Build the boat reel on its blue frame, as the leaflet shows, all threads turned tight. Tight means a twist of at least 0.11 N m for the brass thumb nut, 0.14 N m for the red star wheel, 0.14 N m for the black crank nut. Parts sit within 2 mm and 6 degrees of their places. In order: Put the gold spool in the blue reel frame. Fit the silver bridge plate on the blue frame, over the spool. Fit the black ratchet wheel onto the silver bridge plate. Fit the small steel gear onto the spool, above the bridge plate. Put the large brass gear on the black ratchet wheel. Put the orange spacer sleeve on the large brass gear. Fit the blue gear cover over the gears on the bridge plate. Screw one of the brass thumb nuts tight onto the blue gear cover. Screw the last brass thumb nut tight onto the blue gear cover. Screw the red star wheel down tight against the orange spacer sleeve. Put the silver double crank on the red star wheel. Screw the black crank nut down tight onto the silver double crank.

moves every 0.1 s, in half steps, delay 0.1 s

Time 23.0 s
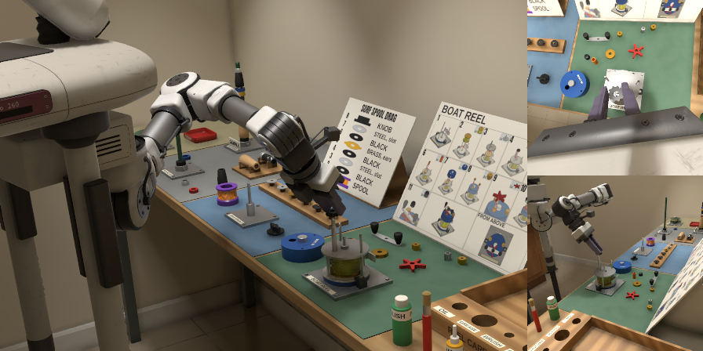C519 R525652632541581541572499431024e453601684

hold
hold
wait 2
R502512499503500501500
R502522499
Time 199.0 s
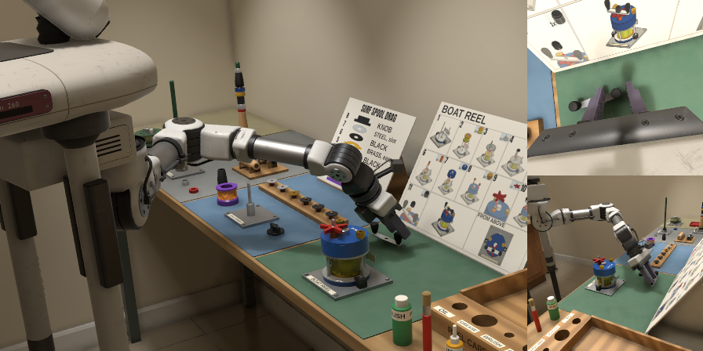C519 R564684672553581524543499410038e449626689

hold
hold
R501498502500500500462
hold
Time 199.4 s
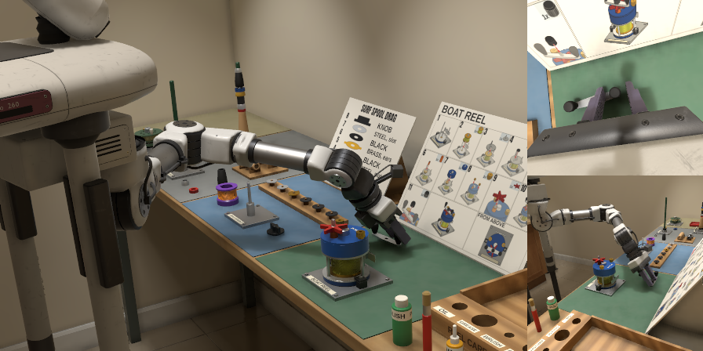C519 R564686672553581524543499410038e449627689

R500500500
hold
hold
hold
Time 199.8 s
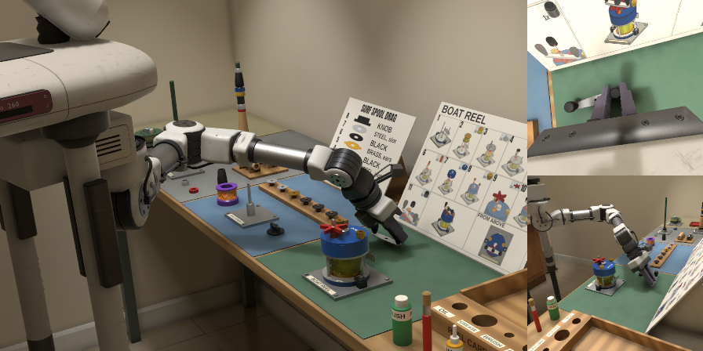C519 R564686672553581524543499410017e449627689

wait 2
R496480495
R491458486
R480436469e490458502
R468432448e489450500
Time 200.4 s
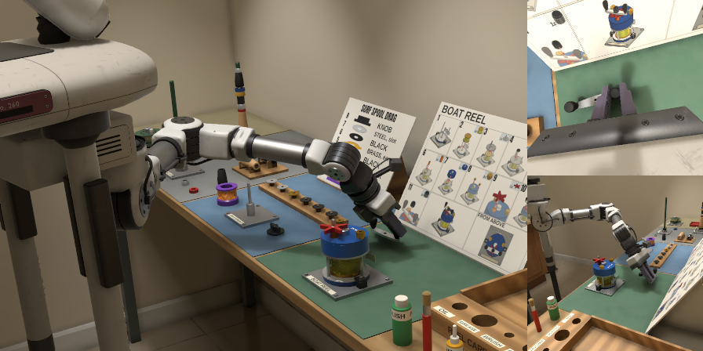C519 R562680670553581524543499410017e448625689

R455428431500502500500
R448432423501504502500
R447432419
R447436415
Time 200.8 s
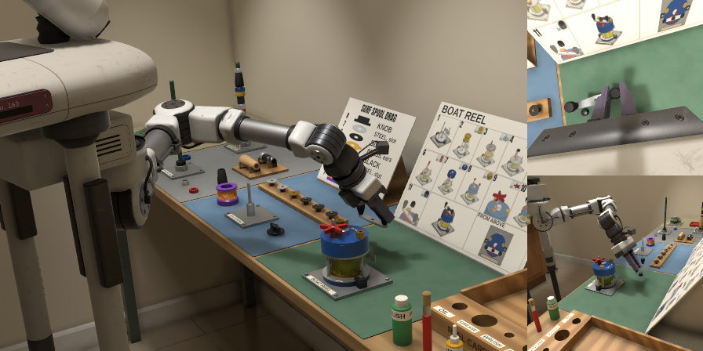C519 R553667657553581524542499409017e445616689

R445440414498502501500
R444442412498504501500
R442444413
R444448412500502500500
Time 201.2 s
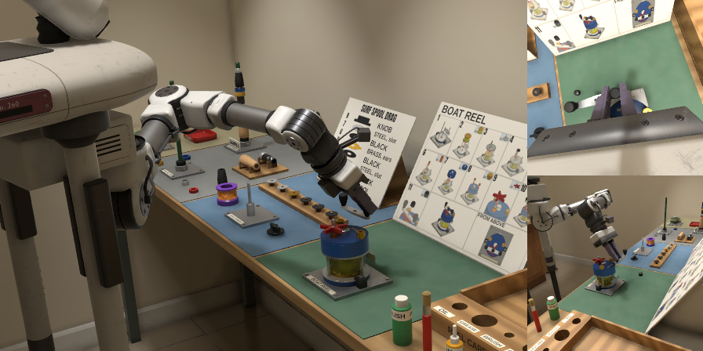C519 R542655640553582522540499408017e445608688

R448458417500502500500
R454470427
R469492450
R483510470
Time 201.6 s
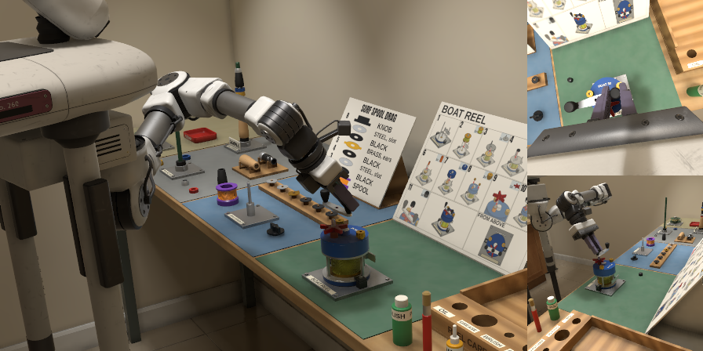C519 R532647625554581522539499408017e448600685

R493516488
R496508495500502500500
hold
hold
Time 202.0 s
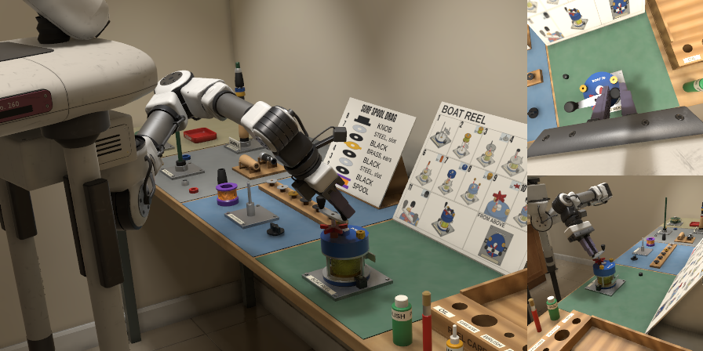C519 R530649622554582522538499408017e450600685

hold
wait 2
R500506500
R500514500499500503500
R502518499
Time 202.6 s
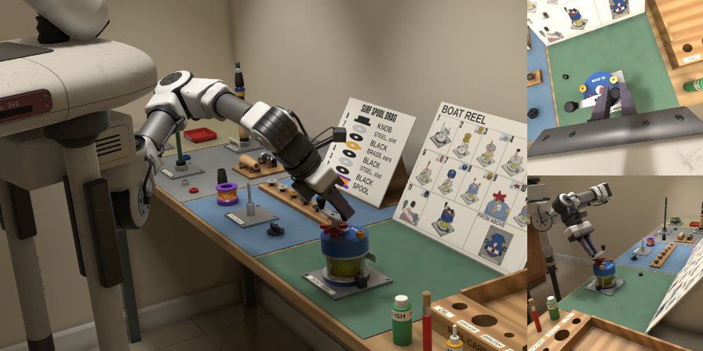C519 R530650622554582522538499408017e450600685

R502518499
R500518500
R500516500
R500510500
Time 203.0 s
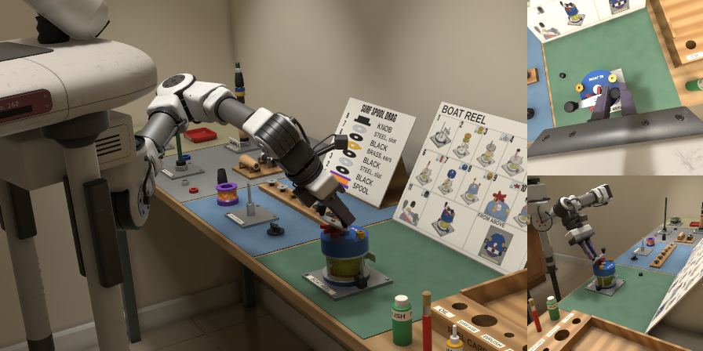C519 R530654622553582521538499408017e450601685

hold
hold
R500502500500500500511
hold
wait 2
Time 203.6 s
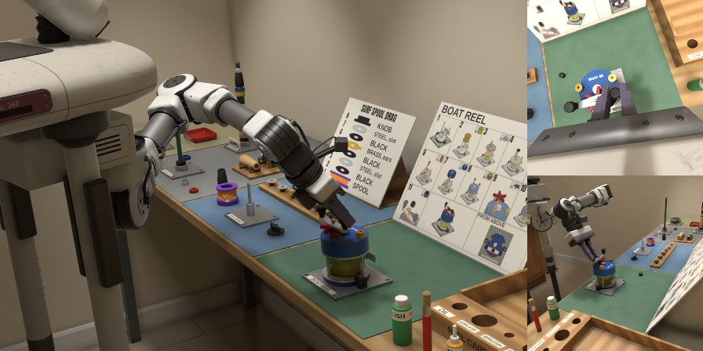C519 R530654622553582522538500408017e451602685

hold
hold
hold
hold
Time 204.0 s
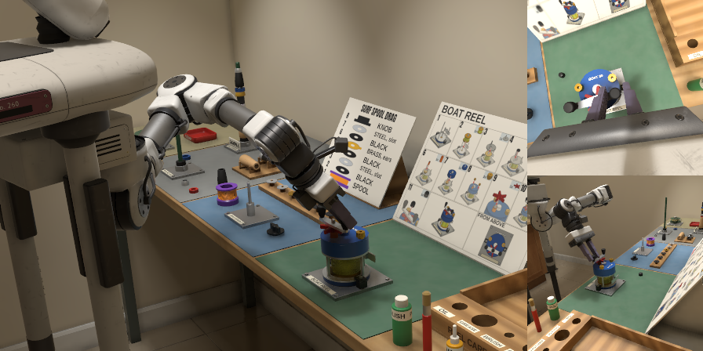C519 R530655622553582522538500408028e451602685

hold
R500496500
R500476500
R501456502500502500509
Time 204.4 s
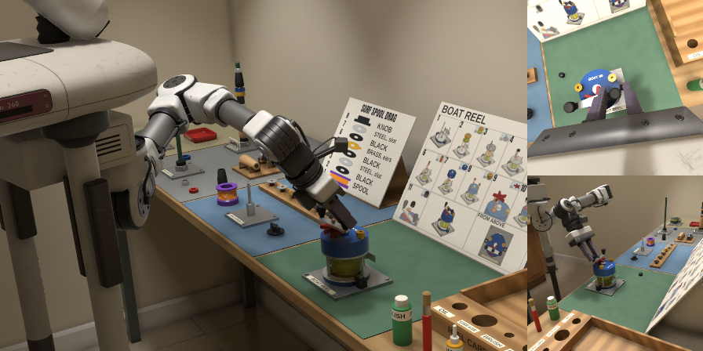C519 R530654622553582522538499408028e450601685

R502452512499504503500
R504466528496510508500
R507490555495516515500
R510510578492520520500
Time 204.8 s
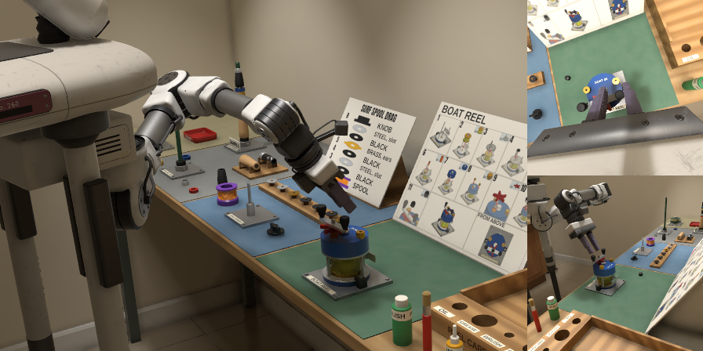C519 R531646624552583519535500406028e447600685

R511528594494524524500
R511538598495526525500
R512548600495528527500
R509554599495528527500
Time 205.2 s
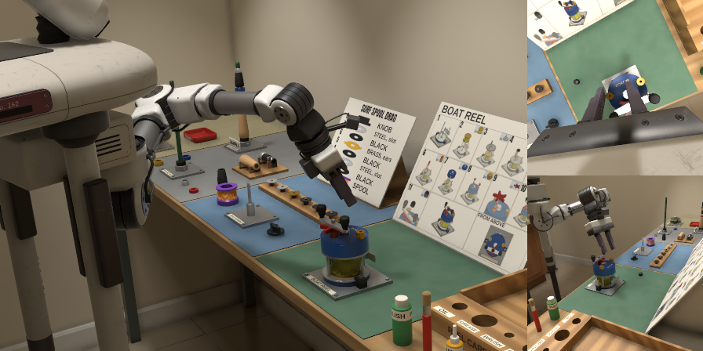C519 R533650641541591508520499402037e437608690

R508558597498528529500
R508562595500528528500
R508568591502530527500
R508574585502530527500
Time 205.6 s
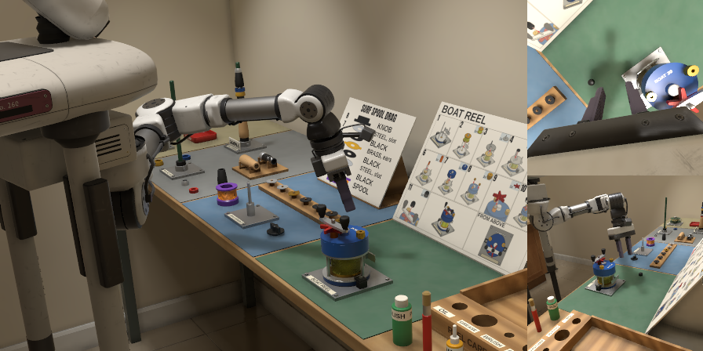C519 R535661661523597499501499400037e437615691

R506580574503528526500
R503584561505526524500
R501576538504520518500
R500558517504512511500
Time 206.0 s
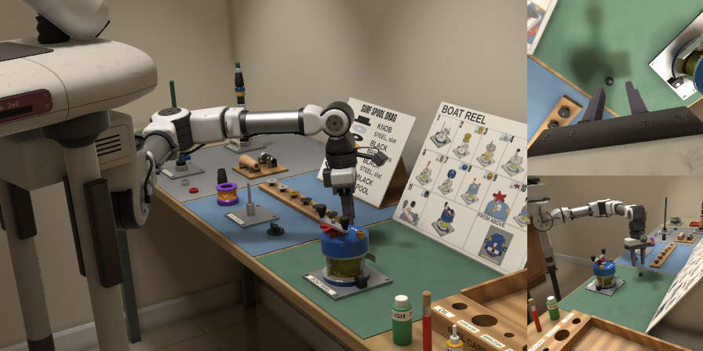C519 R536677676505600497482498402037e444621690

R500532504502506506500
hold
hold
R500500500
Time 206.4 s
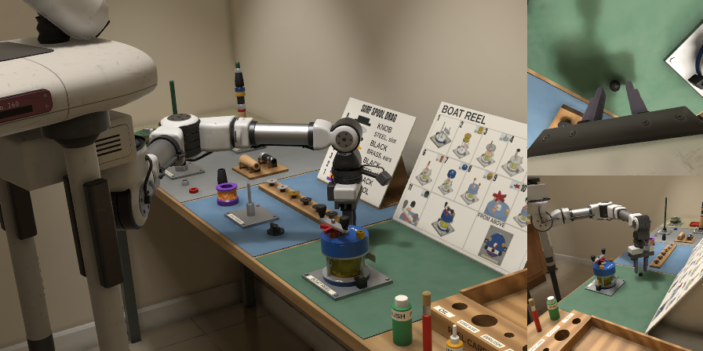C519 R536685678500600498476498403037e447624690

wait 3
R500508500
R500518500e498514501
R498524501502500499500e496518501
R499520503
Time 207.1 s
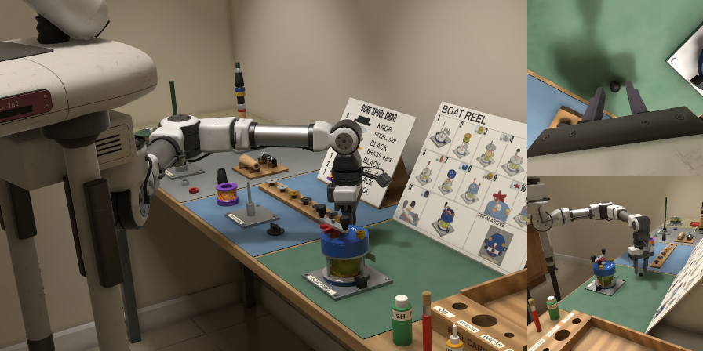C519 R536687678500600498476498403037e447625690

R501512502
hold
hold
R500500500500500500463
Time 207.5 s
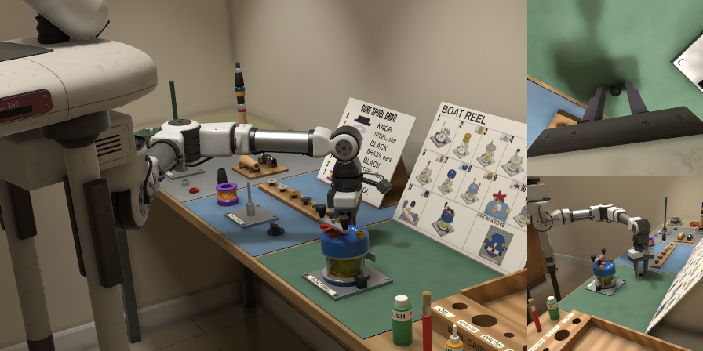C519 R536690678500600499476499403037e447627690

hold
hold
hold
hold
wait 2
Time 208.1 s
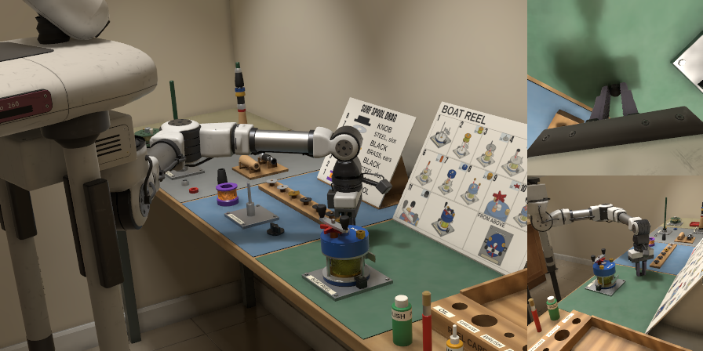C519 R536690678500600499476499403018e447627690

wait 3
R499474496
R498446488
R493416469
R487408447
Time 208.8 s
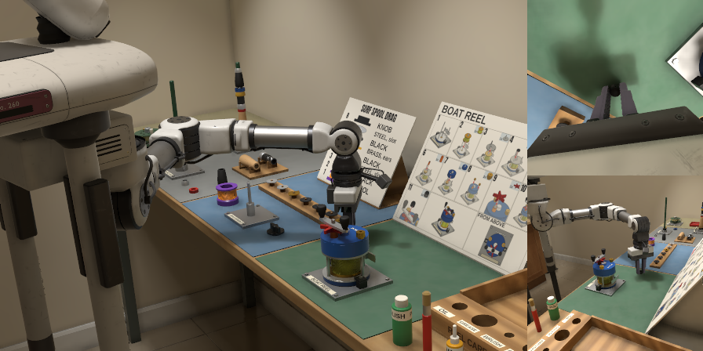C519 R536685678500600499476499403018e447624690

R483404430
R482408422
R480414416
R478420412
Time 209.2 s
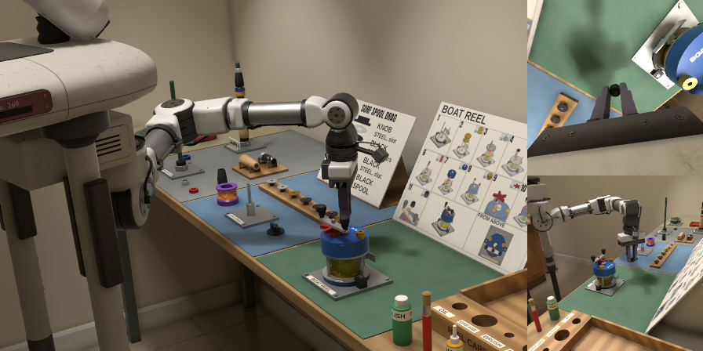C519 R533666665500600500476500403018e446614689

R477426408
R478430406
R478444406
R479460410
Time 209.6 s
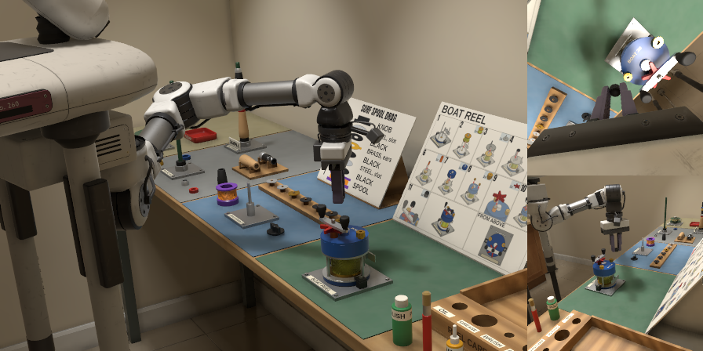C519 R528651647500600500476500403018e448605687

R481488426
R485510444498500501500
R492532467
R496540484
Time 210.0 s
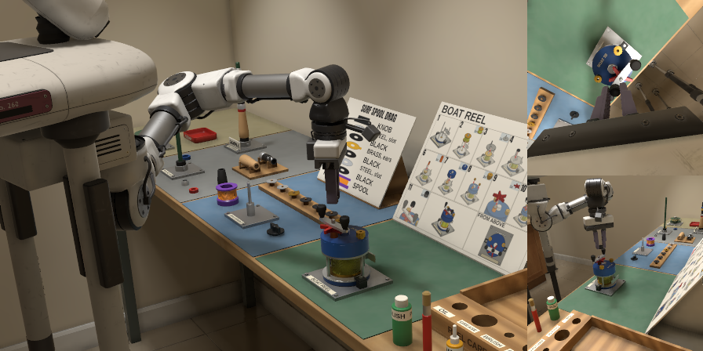C519 R524647632500600500476500403018e452600684

R499530496
hold
R500502500
hold
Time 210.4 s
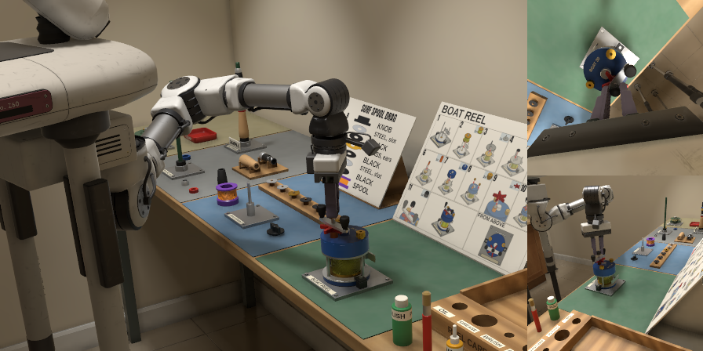C519 R524653630499600499476499403018e453603685

hold
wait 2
R500506500
R501512502
R501514502
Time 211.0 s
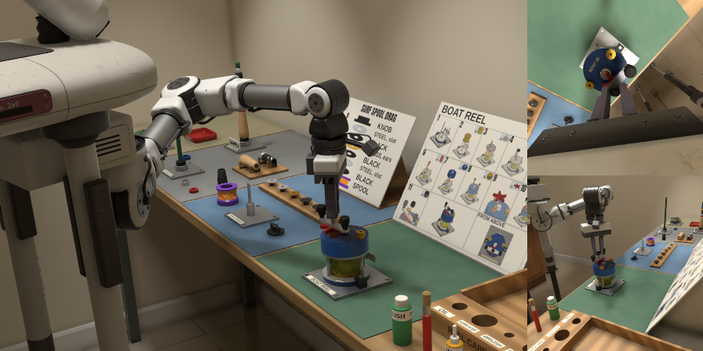C519 R524654630499600499476499403018e453603685

R500510500
R500510500
R500510500
hold
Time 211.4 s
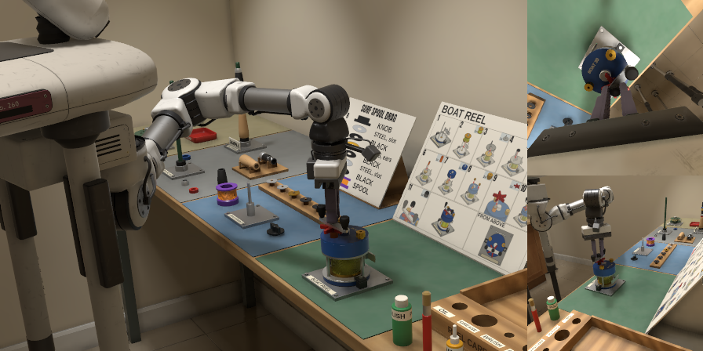C519 R524656630499600499476499403018e453604685

hold
R500504500500506500500
R500504500500542500500e504524505
R500504500500580500500
R500504500498604501500
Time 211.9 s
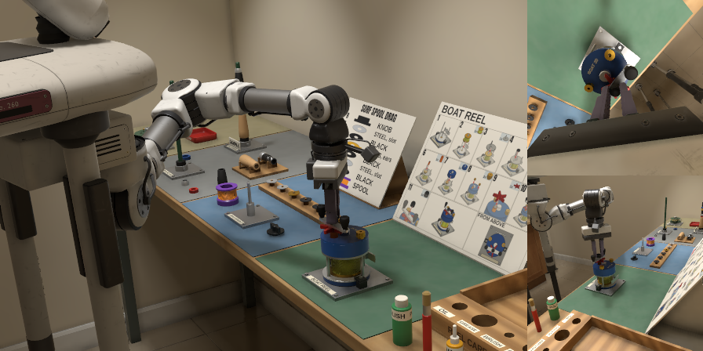C519 R524656630499600499467499406018e453605685

R500504500498610501500
R500504500498612501500
R500504500498612501500e502502499
R500504500498612501500
